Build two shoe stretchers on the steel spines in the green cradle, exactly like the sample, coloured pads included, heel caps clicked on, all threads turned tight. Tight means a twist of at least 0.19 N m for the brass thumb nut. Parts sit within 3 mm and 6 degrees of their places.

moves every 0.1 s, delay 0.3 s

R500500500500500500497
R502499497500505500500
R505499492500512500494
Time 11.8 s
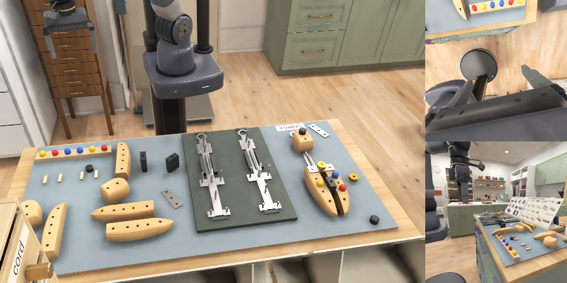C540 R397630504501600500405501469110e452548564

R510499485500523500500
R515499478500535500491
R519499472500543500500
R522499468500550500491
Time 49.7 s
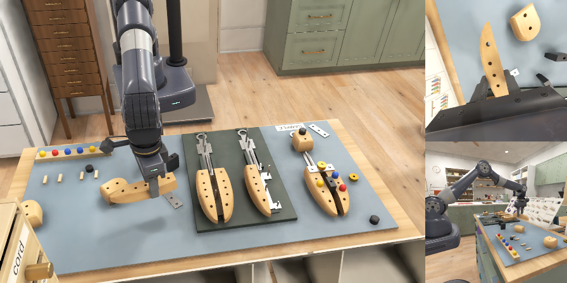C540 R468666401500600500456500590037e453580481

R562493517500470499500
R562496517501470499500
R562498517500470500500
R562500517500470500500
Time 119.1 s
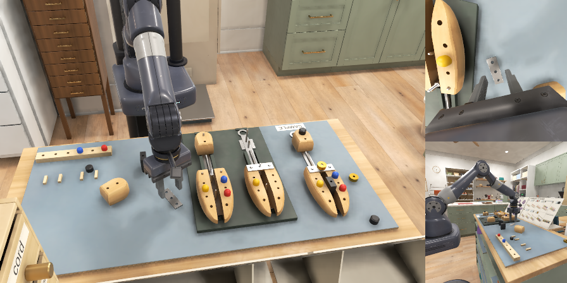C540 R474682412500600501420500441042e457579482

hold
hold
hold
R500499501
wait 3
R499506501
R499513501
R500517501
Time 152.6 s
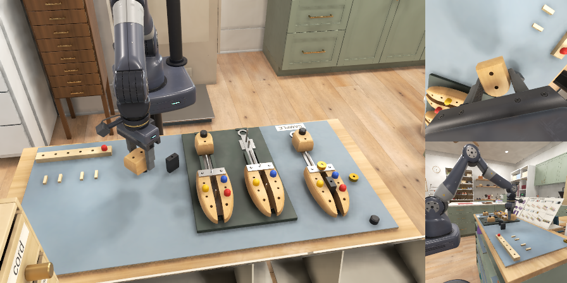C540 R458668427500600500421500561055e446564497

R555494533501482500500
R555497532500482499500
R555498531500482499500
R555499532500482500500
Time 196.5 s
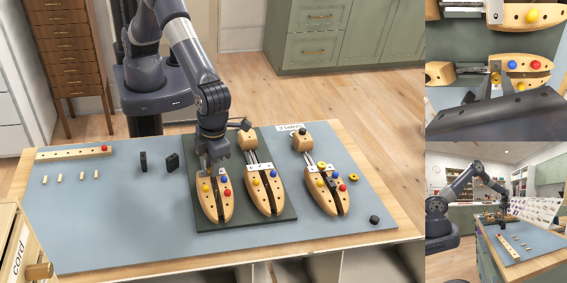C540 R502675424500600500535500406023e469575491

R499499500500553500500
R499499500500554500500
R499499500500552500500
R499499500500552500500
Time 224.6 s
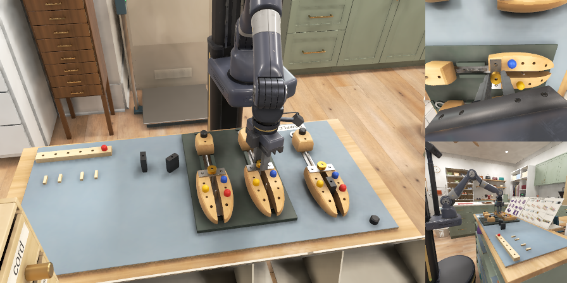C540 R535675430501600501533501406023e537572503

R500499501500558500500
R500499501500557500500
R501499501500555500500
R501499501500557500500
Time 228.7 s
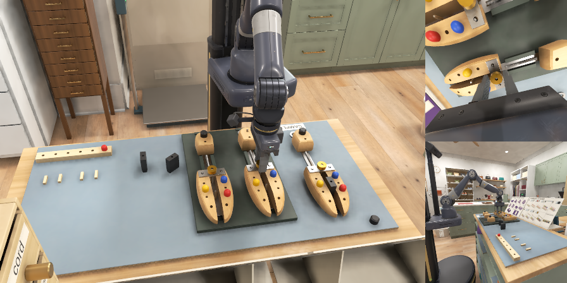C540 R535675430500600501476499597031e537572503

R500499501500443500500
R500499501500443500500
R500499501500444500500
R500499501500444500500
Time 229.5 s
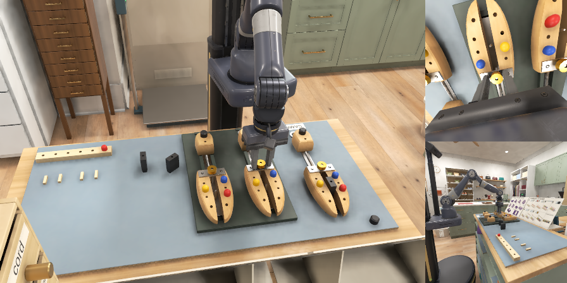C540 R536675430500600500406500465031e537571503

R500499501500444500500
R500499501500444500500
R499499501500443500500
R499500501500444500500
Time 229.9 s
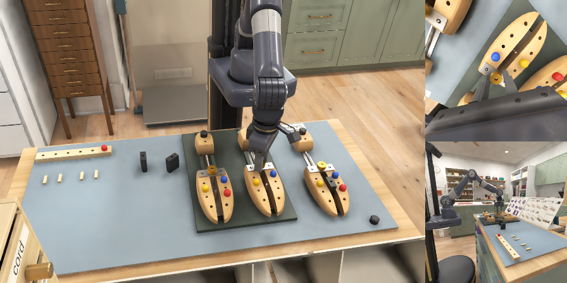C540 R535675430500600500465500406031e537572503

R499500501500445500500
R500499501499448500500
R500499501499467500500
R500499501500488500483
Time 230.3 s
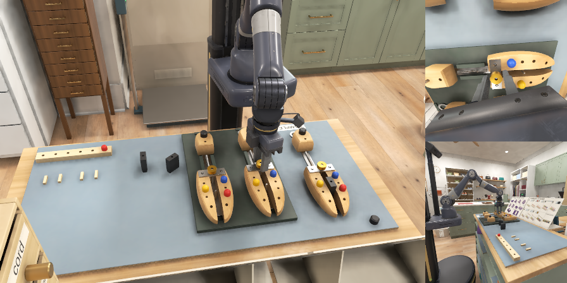C540 R535675430500600501547501412031e537572503

hold
hold
hold
R499499501500504500500
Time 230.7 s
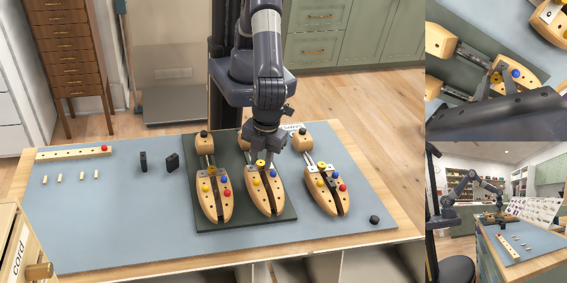C540 R535675430500600501584500446026e537572503

R499499501500524500500
R500499501500545500500
R500499501500554500500
R500499501500556500500
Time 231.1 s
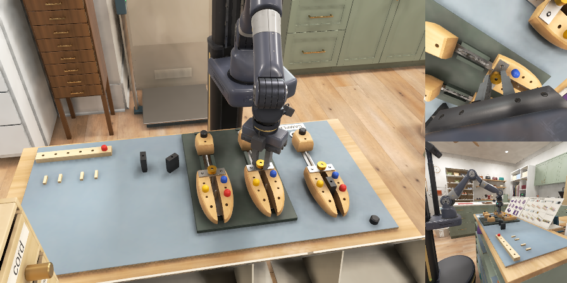C540 R535675430500600501583500444023e537572503

R500499501500556500500
R500499501500556500500
R500499501500556500500
R500499501500557500500
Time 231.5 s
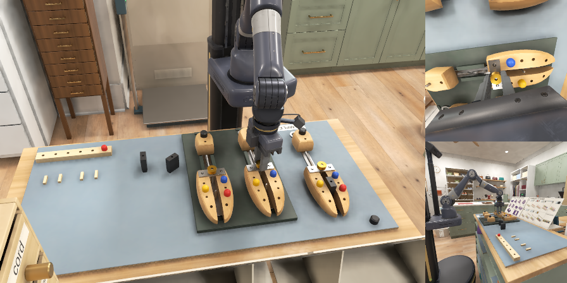C540 R535675430500600500522500403023e537572503

R500499501500556500500
R500499501500556500500
R500499501500556500500
R500499501500557500500
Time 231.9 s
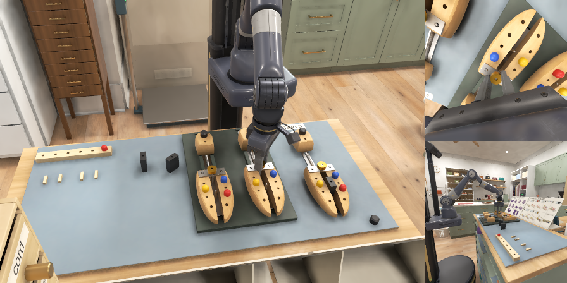C540 R535675430500600500434500425023e537572503

R500499501500557499500
R500499501500557499500
R500499501500557500500
R500499500500556500500
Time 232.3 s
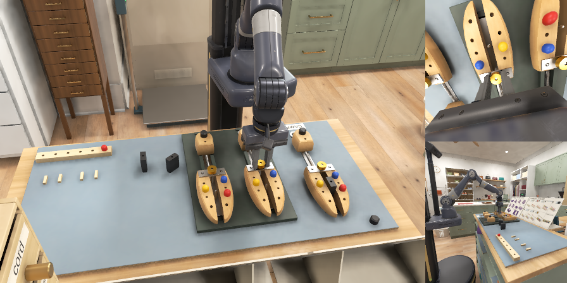C540 R535675430500600501401500489023e537572503

R500499500499556499500
R500499500499557500500
R500499500500556500500
R500499500500557500500
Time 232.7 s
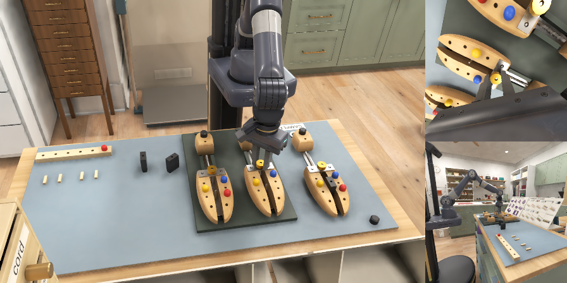C540 R535675430500600501434499575023e537572503

R500499500500556500500
R500499500500556500500
R500499500500556500500
R500499500500556500500
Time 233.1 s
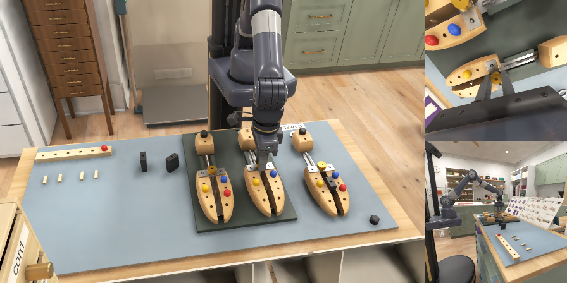C540 R535675430500600501502499600023e537572503

R500499500500556500500
R500499500500552500500
R499499500500533500500
hold
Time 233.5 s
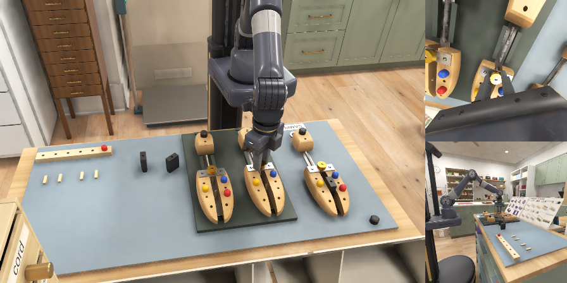C540 R535675430500600501576499565023e537572503

R499499500500502500500
hold
hold
R499499500500499500510
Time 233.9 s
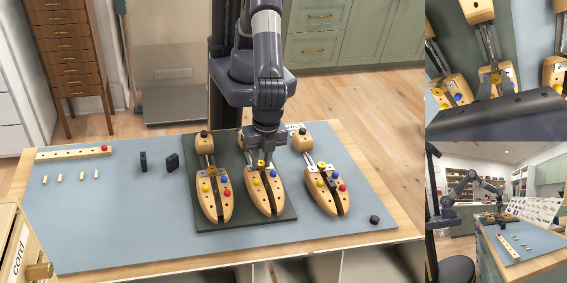C540 R535675430500600501598500520023e537572503

R499499500500499500508
hold
R500500501500500500500
R500500502500496500500
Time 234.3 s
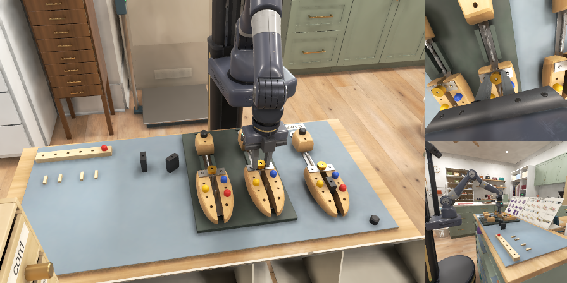C540 R535675430500600501598500520024e537572503

R500500502500476500500
R500499501500455500500
R500499500500445500500
R500499500500443500500
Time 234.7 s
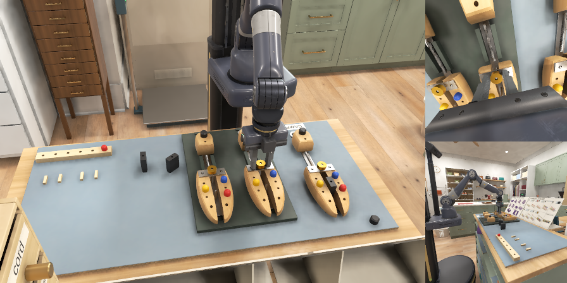C540 R535675430500600501596500527031e537572503

R500499501500443500500
R500499501500443500500
R500500501500443500500
R500500501500443500500
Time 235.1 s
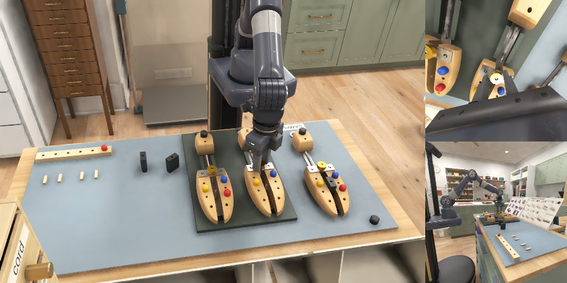C540 R535675430500600501547499589031e537572503

R500499501500443500500
R500499501500442499500
R500499501500442499500
R499499501500443500500
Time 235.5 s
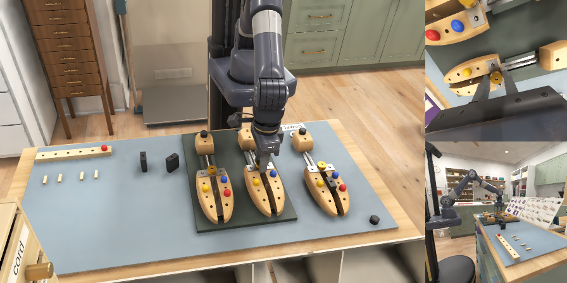C540 R535675430500600501464499593031e537572503

R499499501500443500500
R500500501500442500500
R500500501499443500500
R500499501499442500500
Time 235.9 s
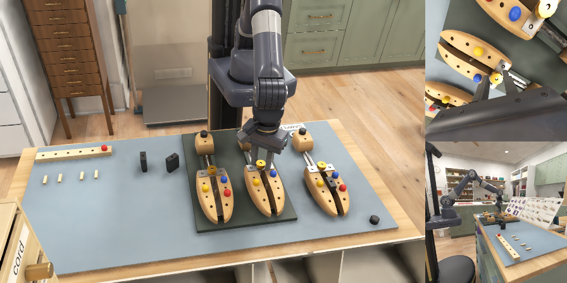C540 R535675430500600501410500544031e537572503

R500499501500443500500
R500499501500444500500
R499499501500443500500
R499499501500444500500
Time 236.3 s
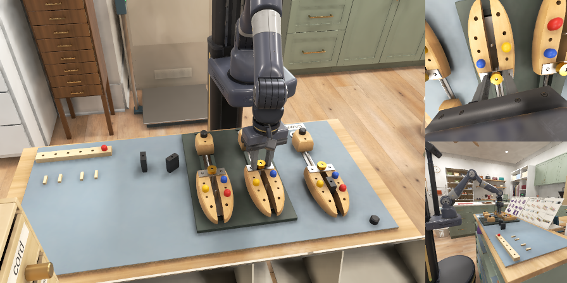C540 R535675430500600500408500460031e537572503

R499499501500442500500
R500500501499446500500
R500500501499467500500
R500499501500488500483
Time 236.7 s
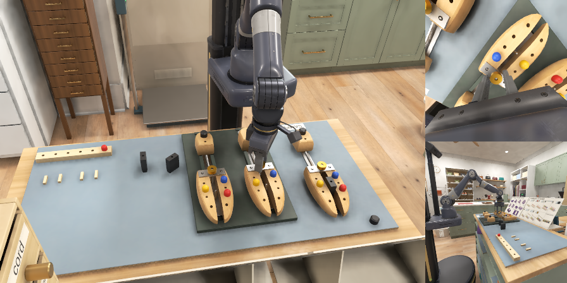C540 R535675430501600501469501405031e537572503

hold
hold
hold
R499499501500504500500
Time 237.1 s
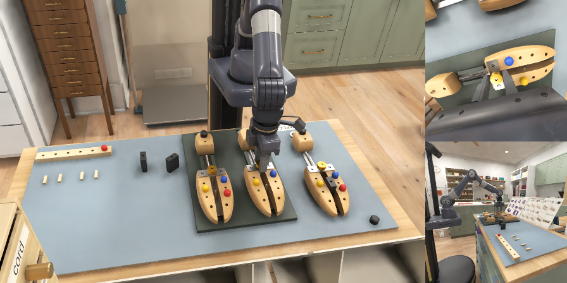C540 R535675430501600501521501402024e537572503

R500499501500523500500
R500499501500542500500
R500499501500552500500
R500499501500552500500
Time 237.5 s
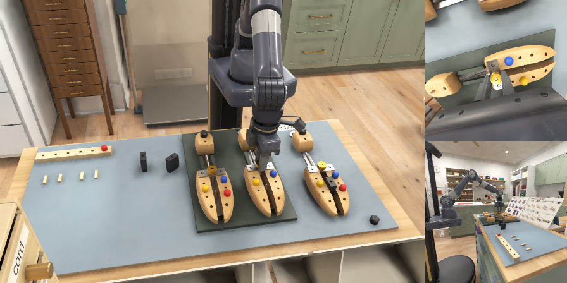C540 R535675430501600501515501401023e537572503

R500499501500553500500
R500499501500553500500
R500499501500554500500
R500499501500554500500
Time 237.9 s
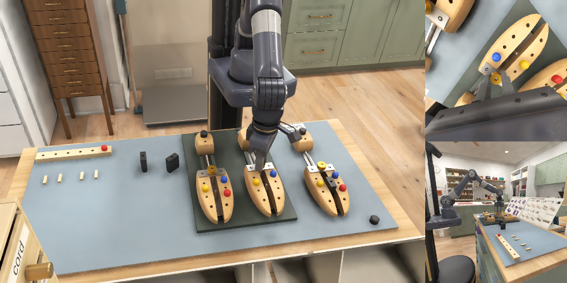C540 R535675430501600500450501413023e537572503

R500499501500553500500
R500499501500553500500
R500499501500553500500
R500499501500553499500
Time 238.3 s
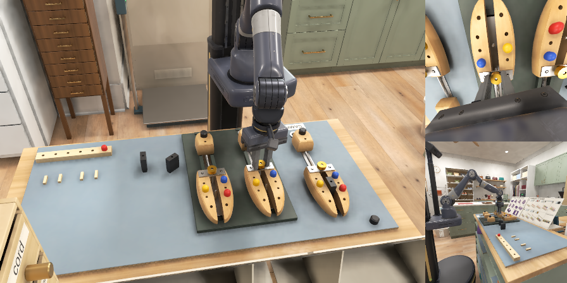C540 R535675430500600500403500474023e537572503

R500499501500552499500
R500499501500553500500
R500499500500553499500
R500499500500553499500
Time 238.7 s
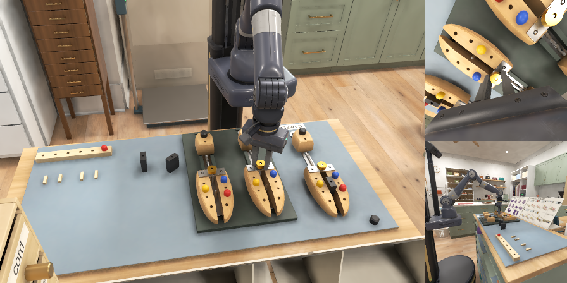C540 R535675430500600500414500551023e537572503

R500499500500553500500
R500499500499554500500
R500499500499555500500
R500499500500550500500
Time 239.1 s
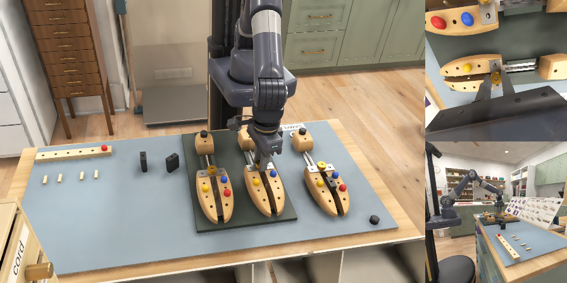C540 R535675430500600501486499599023e537572503

R500499500500531500500
R500499501499513500500
R499499501499504500500
hold
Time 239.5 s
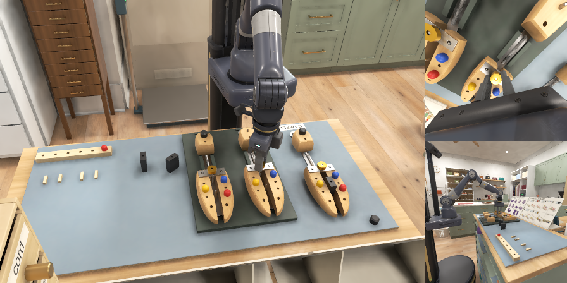C540 R535675430500600501555499584024e537572502

R499499501500502500510
R499499501500502500507
R499499501500501500500
hold
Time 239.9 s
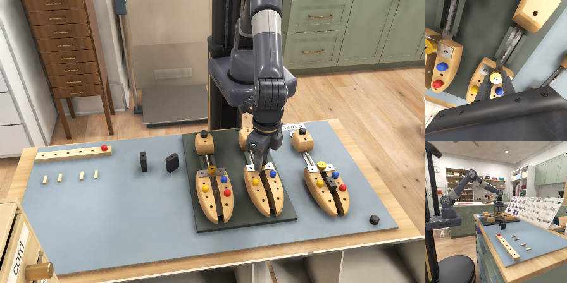C540 R535675430500600500559500581024e537572503

hold
hold
R500490501
R502479501500499500500
R507473498500493501500
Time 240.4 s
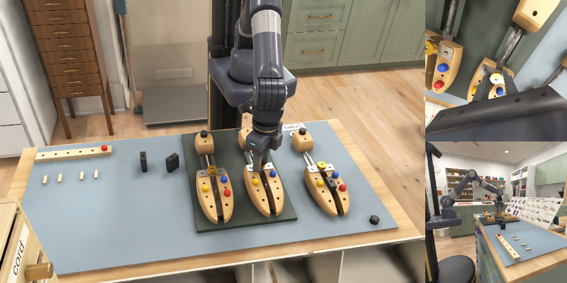C540 R535675430500600501560500580031e537572503

R515473493501485502503
R528478487502472503500
R540484481502460504504
R549492476501451506500
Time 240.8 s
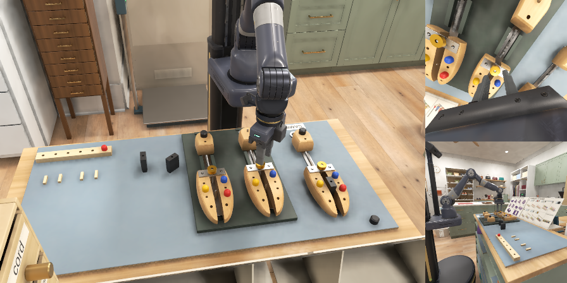C540 R538665429499600501551500586032e539570505

R554498473499446506500
R557502472498445506500
R556504472497446506503
R556508471496445505500
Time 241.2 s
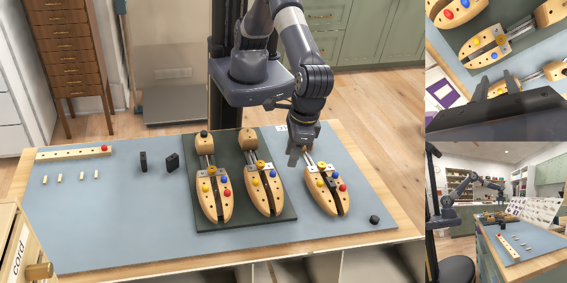C540 R556661420491600500493500600036e547574501

R557512471495445504500
R556517471494446503500
R553521474494450502500
R545526478494457500500
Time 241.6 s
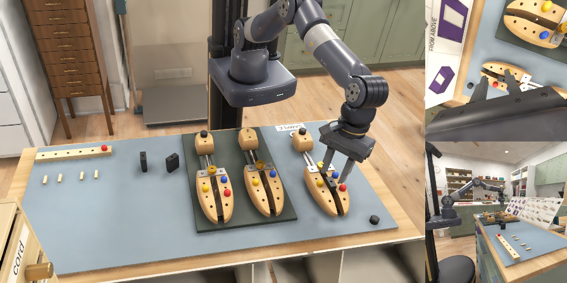C540 R580664407489598487422499563039e560586495

R535528483495467499500
R520524490497481499500
R509520495499490499500
R501510498
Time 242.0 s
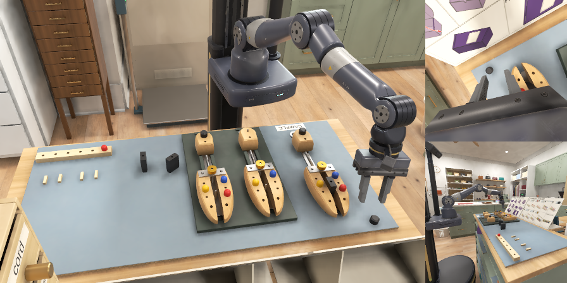C540 R603676395501597474400500494039e571604488

R499502500
hold
hold
hold
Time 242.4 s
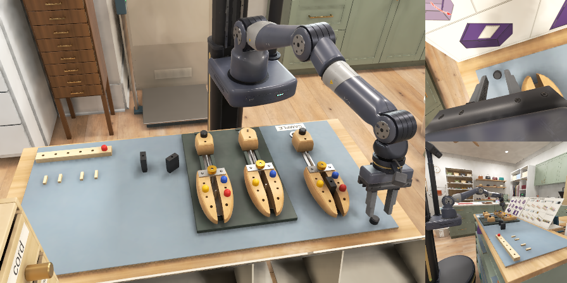C540 R606682394504596474401500485039e572608487

hold
hold
R498499501
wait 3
R499506500
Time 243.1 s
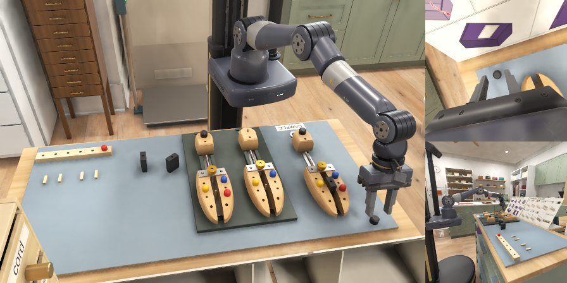C540 R606682394504596474401500485039e571608487

R499512500
R499515501
R499514502
R500508501
hold
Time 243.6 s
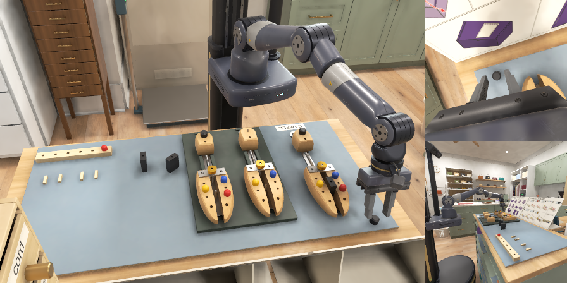C540 R606684394504596474401500485039e572609486

R499499501
R499500501500500500473
R499499501
R499499501
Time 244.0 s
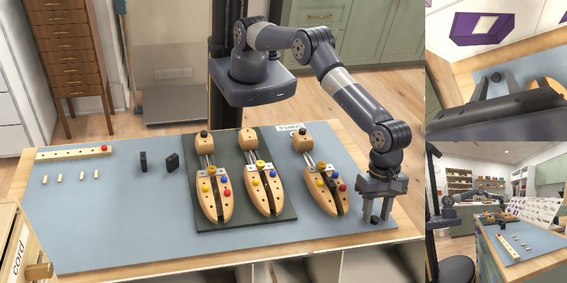C540 R606688394504596474401500485039e572611486

hold
hold
hold
hold
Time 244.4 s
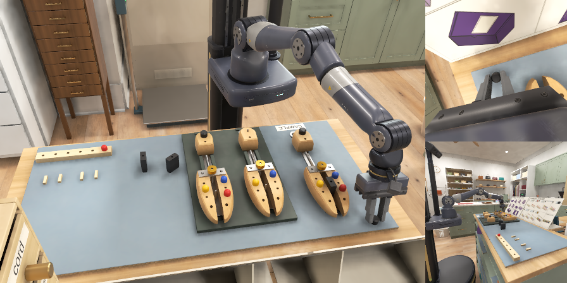C540 R606689394504596474401500485021e572611486

hold
R498488502
R495476504
R486465513499501500500
R475462524500503501500
R466463533500504500500
R460471538501504500500
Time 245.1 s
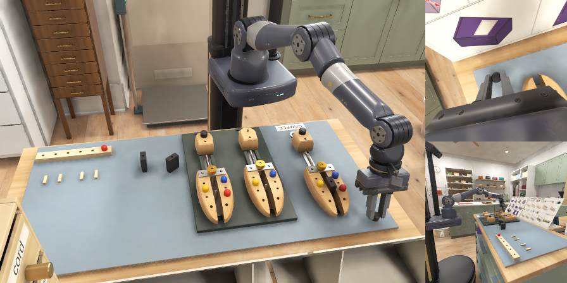C540 R605684395504596473401500485021e571607487

R455477542501504500500
R453482545501504500500
R452487546500505500500
R453491546501505501500
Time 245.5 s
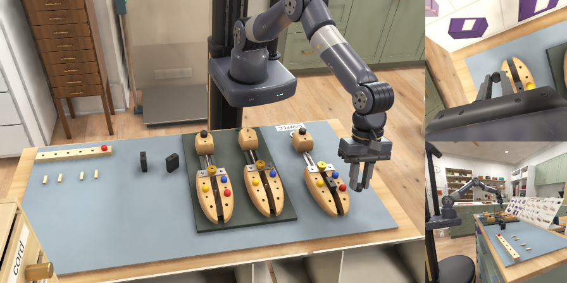C540 R592669407503596473400500490021e563582499

R453495545501505501500
R451497546501505501500
R452499546501505500500
R452500546501505500500
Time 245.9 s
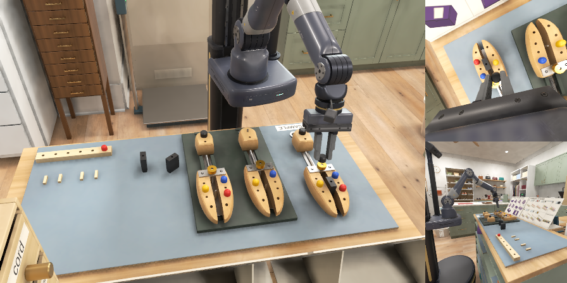C540 R569662429501596473400500498021e550560519

R452500545500505500500
R453501544500504501500
R455507543501504501500
R462514537501504500500
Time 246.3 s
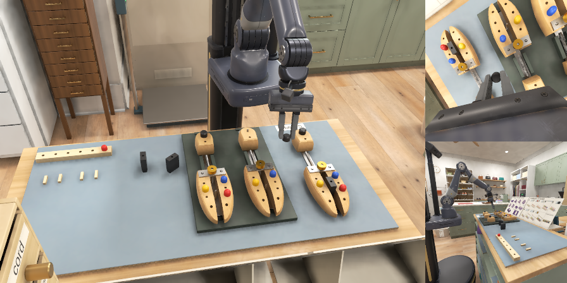C540 R549662449499596473400501505021e541552534

R474517524
R487516511500501501500
R495511504
hold
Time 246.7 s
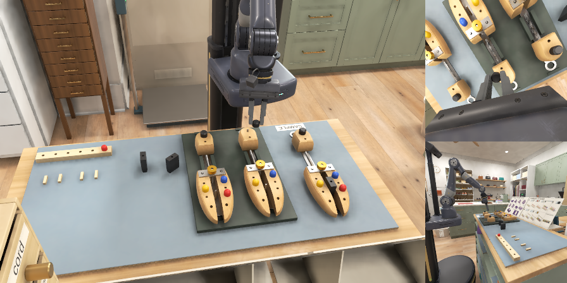C540 R533665465498596473401501510021e537549542

hold
hold
hold
hold
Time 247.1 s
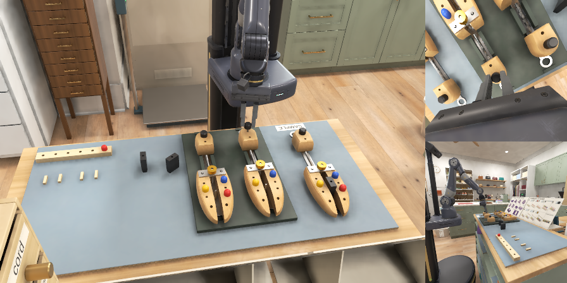C540 R529669468497596473401500511021e536549541

R501500499
hold
R500500500
hold
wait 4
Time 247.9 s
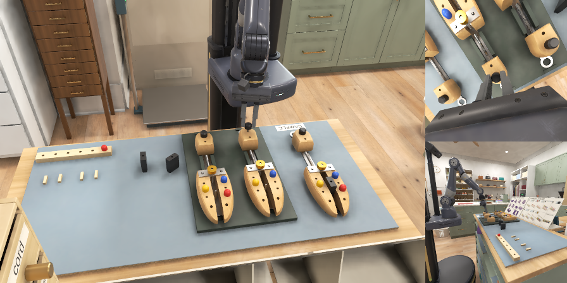C540 R529669468497596473401500511021e536550540

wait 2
R500501501
R500503501
R500505501
R499506501
R499507500
R500509500
R500510499
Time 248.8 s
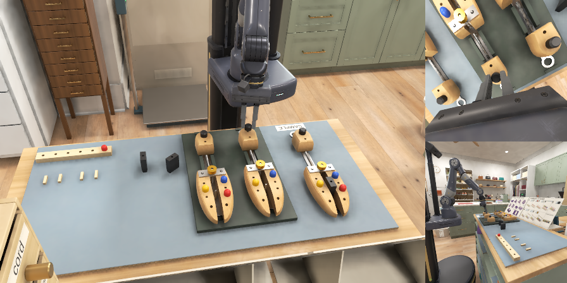C540 R529671468497596473401500511021e536550540

R500510499
hold
R500510499
hold
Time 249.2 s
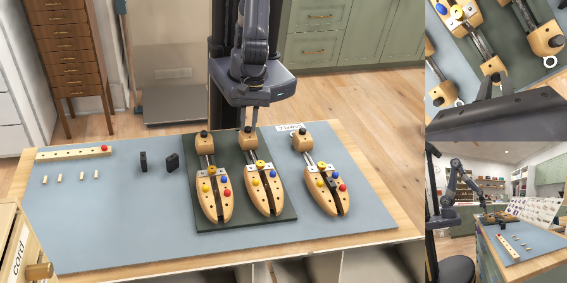C540 R529673468497596472401500511021e536551537

hold
R500507499
R500503500
R500500500
R500497500
hold
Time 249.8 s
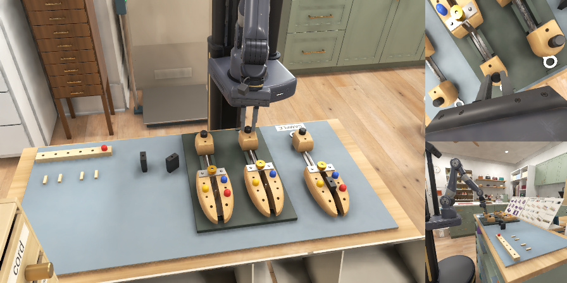C540 R529673468497596472401500511021e536551537

R500497500
hold
hold
hold
